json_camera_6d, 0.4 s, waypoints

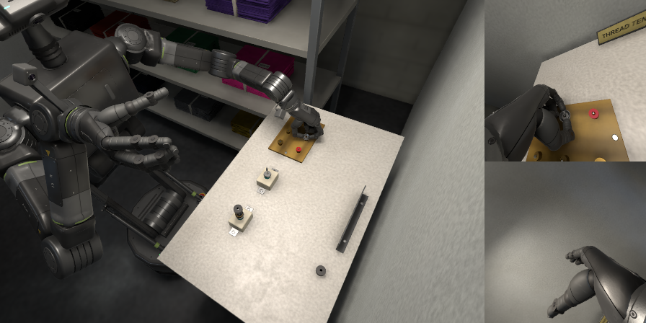R -117 -64 417, 95 -31 -4, 22 75 -62, 96, tips 15 -12 123, 21 106 124, 4 106 125, -13 107 122, -28 104 102. L 224 -81 987, 9 67 73, -98 -7 18, 9, tips 18 -29 106, 18 -63 108, 6 -44 72, -10 -40 63, -21 -39 57. Base. Camera 1652, -11 -58 -81
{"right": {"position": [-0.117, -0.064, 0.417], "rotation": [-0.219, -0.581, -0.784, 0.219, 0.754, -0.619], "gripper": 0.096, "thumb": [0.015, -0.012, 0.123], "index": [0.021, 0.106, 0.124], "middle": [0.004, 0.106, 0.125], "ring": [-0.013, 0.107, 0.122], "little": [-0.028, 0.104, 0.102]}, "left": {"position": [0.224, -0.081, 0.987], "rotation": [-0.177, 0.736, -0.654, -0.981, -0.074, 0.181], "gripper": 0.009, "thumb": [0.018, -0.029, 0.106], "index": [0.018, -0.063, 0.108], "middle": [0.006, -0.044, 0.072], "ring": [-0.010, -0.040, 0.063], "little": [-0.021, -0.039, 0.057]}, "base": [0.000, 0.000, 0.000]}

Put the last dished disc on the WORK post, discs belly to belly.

{"right": {"position": [-0.118, -0.065, 0.417], "rotation": [-0.218, -0.581, -0.785, 0.219, 0.754, -0.619], "gripper": 0.096, "thumb": [0.015, -0.012, 0.123], "index": [0.021, 0.106, 0.124], "middle": [0.004, 0.106, 0.125], "ring": [-0.013, 0.107, 0.122], "little": [-0.028, 0.104, 0.102]}, "left": {"position": [0.199, -0.089, 0.941], "rotation": [-0.202, 0.732, -0.650, -0.976, -0.096, 0.196], "gripper": 0.000, "thumb": [0.018, -0.033, 0.105], "index": [0.018, -0.056, 0.106], "middle": [0.006, -0.044, 0.069], "ring": [-0.010, -0.040, 0.061], "little": [-0.021, -0.040, 0.054]}, "base": [0.000, 0.000, 0.000]}
